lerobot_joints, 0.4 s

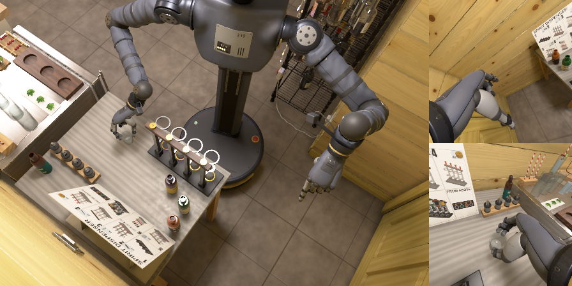R joints -17 53 -23 124 -6 -75 124, 393 -347 143, 37 20 -91, 41 -91 -3, 36, tips 15 20 124, 24 72 125, 6 71 126, -10 43 56, -22 42 51. L joints 54 58 -19 109 70 -97 16, 521 340 502, 0 0 -100, -97 26 0, 72, tips 15 12 123, 15 -106 124, 6 -44 74, -10 -40 66, -21 -39 60. Torso joints 860. Base. Camera 920 121 1463, -41 -8 -91, -27 96 4
{"right_j1.pos": -17.3, "right_j2.pos": 52.8, "right_j3.pos": -22.7, "right_j4.pos": 124.3, "right_j5.pos": -5.7, "right_j6.pos": -74.7, "right_j7.pos": 123.9, "right_grip.pos": 38, "right_thumb_x.pos": 15.1, "right_thumb_y.pos": 20.3, "right_thumb_z.pos": 124.3, "right_index_x.pos": 24.2, "right_index_y.pos": 71.6, "right_index_z.pos": 125.4, "right_middle_x.pos": 6.1, "right_middle_y.pos": 71.4, "right_middle_z.pos": 125.5, "right_ring_x.pos": -10.0, "right_ring_y.pos": 43.0, "right_ring_z.pos": 55.6, "right_little_x.pos": -21.8, "right_little_y.pos": 41.6, "right_little_z.pos": 50.9, "left_j1.pos": 53.9, "left_j2.pos": 58.3, "left_j3.pos": -18.7, "left_j4.pos": 109.1, "left_j5.pos": 70.1, "left_j6.pos": -97.0, "left_j7.pos": 15.7, "left_grip.pos": 75, "left_thumb_x.pos": 15.0, "left_thumb_y.pos": 12.3, "left_thumb_z.pos": 123.0, "left_index_x.pos": 14.8, "left_index_y.pos": -105.6, "left_index_z.pos": 123.7, "left_middle_x.pos": 6.3, "left_middle_y.pos": -43.7, "left_middle_z.pos": 74.2, "left_ring_x.pos": -10.0, "left_ring_y.pos": -40.0, "left_ring_z.pos": 66.3, "left_little_x.pos": -21.0, "left_little_y.pos": -38.7, "left_little_z.pos": 60.0, "t1.pos": 860.0, "forward.pos": 0.0, "left.pos": 0.0, "turn_left.pos": 0.0}

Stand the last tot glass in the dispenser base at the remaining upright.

{"right_j1.pos": -25.2, "right_j2.pos": 44.7, "right_j3.pos": -31.5, "right_j4.pos": 127.1, "right_j5.pos": -24.0, "right_j6.pos": -78.5, "right_j7.pos": 129.4, "right_grip.pos": 22, "right_thumb_x.pos": 15.7, "right_thumb_y.pos": 40.4, "right_thumb_z.pos": 119.4, "right_index_x.pos": 22.8, "right_index_y.pos": 61.1, "right_index_z.pos": 123.3, "right_middle_x.pos": 6.0, "right_middle_y.pos": 60.6, "right_middle_z.pos": 122.3, "right_ring_x.pos": -10.2, "right_ring_y.pos": 43.3, "right_ring_z.pos": 55.4, "right_little_x.pos": -21.4, "right_little_y.pos": 41.4, "right_little_z.pos": 51.2, "left_j1.pos": 53.7, "left_j2.pos": 58.4, "left_j3.pos": -18.7, "left_j4.pos": 109.2, "left_j5.pos": 70.1, "left_j6.pos": -96.9, "left_j7.pos": 15.7, "left_grip.pos": 74, "left_thumb_x.pos": 15.0, "left_thumb_y.pos": 12.0, "left_thumb_z.pos": 123.1, "left_index_x.pos": 14.5, "left_index_y.pos": -106.5, "left_index_z.pos": 123.7, "left_middle_x.pos": 6.3, "left_middle_y.pos": -43.8, "left_middle_z.pos": 75.0, "left_ring_x.pos": -10.1, "left_ring_y.pos": -40.0, "left_ring_z.pos": 66.2, "left_little_x.pos": -21.0, "left_little_y.pos": -38.5, "left_little_z.pos": 60.3, "t1.pos": 860.6, "forward.pos": 0.1, "left.pos": 0.0, "turn_left.pos": 0.0}
